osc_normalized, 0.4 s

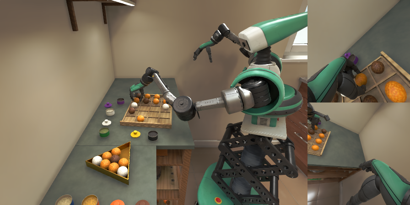R 421 -209 250, 0 0 -100, 100 0 0, 96, tips 15 -12 123, 21 106 124, 4 106 125, -13 107 122, -28 104 102. L 703 201 39, 3 1 -100, -91 -42 -3, 21, tips 15 -21 124, 15 -71 125, 7 -44 71, -9 -40 63, -21 -39 57. Camera 70 963 544, 48 -74 -47, -84 -54 -1

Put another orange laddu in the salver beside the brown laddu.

[0.000, 0.000, 0.000, 0.000, 0.000, 0.000, -1.00, 0.000, 0.000, 0.000, 0.000, 0.000, 0.000, 0.000, 0.000, 0.000, 0.000, 0.000, 0.000, 0.000, 0.000, 0.000, -0.011, 0.023, 0.133, 0.000, 0.000, 0.000, 0.88, 0.000, 0.000, 0.000, 0.000, 0.000, 0.000, 0.000, 0.000, -0.015, -0.006, -0.006, -0.013, -0.002, -0.007, -0.009]
